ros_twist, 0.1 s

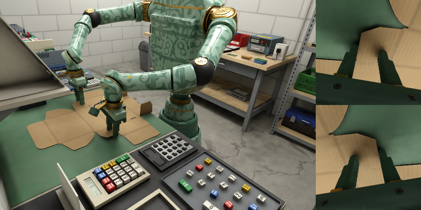R 544 -156 13, 0 12 -99, -3 -99 -12, 35. L 550 150 13, 0 -13 -99, -3 -99 13, 35. Base. Camera 889 765 504, -60 -65 -47, -75 66 5

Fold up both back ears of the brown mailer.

right_twist: {linear: {x: 0.005, y: 0.030, z: 0.094}, angular: {x: 0.00, y: 0.00, z: 0.00}}
right_gripper: {position: 0.032}
left_twist: {linear: {x: 0.001, y: -0.040, z: 0.101}, angular: {x: 0.00, y: 0.00, z: 0.00}}
left_gripper: {position: 0.032}
cmd_vel: {linear: {x: 0.000, y: 0.000}, angular: {z: 0.00}}
